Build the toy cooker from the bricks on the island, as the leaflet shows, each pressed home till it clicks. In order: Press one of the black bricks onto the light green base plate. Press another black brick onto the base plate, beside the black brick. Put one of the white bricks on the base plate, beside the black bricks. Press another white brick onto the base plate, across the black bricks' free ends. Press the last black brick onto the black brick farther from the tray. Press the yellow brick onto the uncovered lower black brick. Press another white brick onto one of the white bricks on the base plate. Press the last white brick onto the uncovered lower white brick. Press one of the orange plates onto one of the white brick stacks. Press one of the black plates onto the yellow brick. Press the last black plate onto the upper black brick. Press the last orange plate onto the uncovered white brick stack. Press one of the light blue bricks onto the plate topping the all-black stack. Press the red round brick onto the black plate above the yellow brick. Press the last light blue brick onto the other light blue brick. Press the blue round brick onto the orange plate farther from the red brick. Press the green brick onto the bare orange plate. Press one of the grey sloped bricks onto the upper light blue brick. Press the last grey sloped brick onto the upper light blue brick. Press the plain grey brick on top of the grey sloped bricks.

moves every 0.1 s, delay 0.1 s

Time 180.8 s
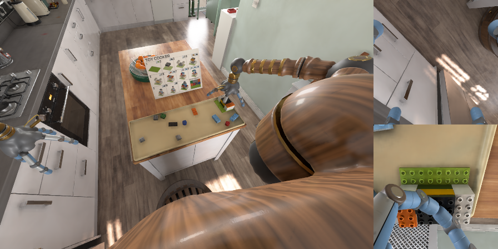C558 R572675413500600501539499592000t500493661i631500668m500507661r367500668e636565340 L328649305500600500591500542195t500610679i610500679m500390679r390500679e331535210

Rr501500500
R501511498
R501508498
R501504498
R501497498
R501491498
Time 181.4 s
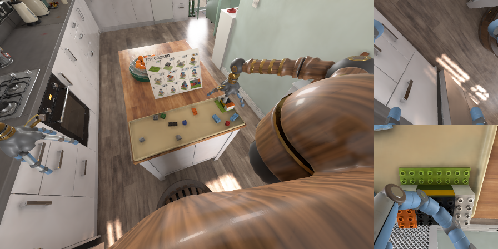C558 R571675412500600501539499592000t500493661i631500668m500507661r369500668e636565340 L328649305500600500591500542195t500610679i610500679m500390679r390500679e331535210

R501483498
R501474498
R500477498
R499489499
hold
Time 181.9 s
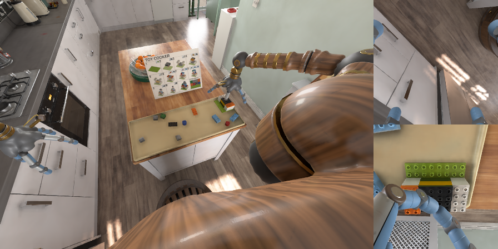C558 R572666412500600501539499592000t500492663i631500668m500508663r369500668e637559338 L328649305500600500591500542195t500610679i610500679m500390679r390500679e331535210

hold
hold
hold
R496499496500499500500
R490500493t500501499i504500498m500498498r496500498e497505504
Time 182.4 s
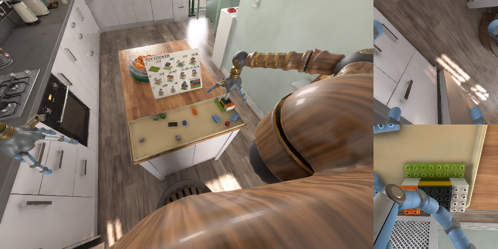C558 R571666412500600500539500592000t500492663i631500668m500508663r369500668e637559338 L328649305500600500591500542195t500610679i610500679m500390679r390500679e331535209

R481501490500498500500t500494500i510500493m500505500r491500494
R474502487500496500500t500497500i513500490m500503500r488500491
R466503483500495500500t500492500m500508500r489500491
R459504480500495500500t500498500m500503500r493500494
R456504478500494500500t500493500m500508500
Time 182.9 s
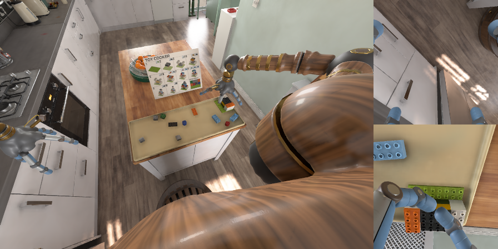C558 R557668405500600500533500595008t500486663i644500659m500513662r356500659e634561341 L328650305500600500591500542195t500610679i610500679m500390679r390500679e330535210

R455504478500494500500t500498500m500503500
R454504478500494500500t500493500i501500499m500508500e477510522
R454504477500494501500t500492500m500509500
R455505478500494501500
R455505478499494500500
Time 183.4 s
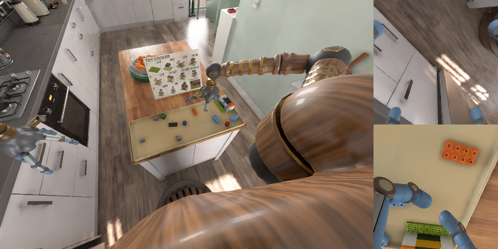C558 R532671394500600501522499598026t500477663i646500658m500523662r354500657e624564352 L328650305500600500591500542195t500610679i610500679m500390679r390500679e331536210

R454504478499493500500
R454504477500493501500
R455504477500494501500e465513521
R456504478500494500500e465515520
R456504478500494500500e460513520
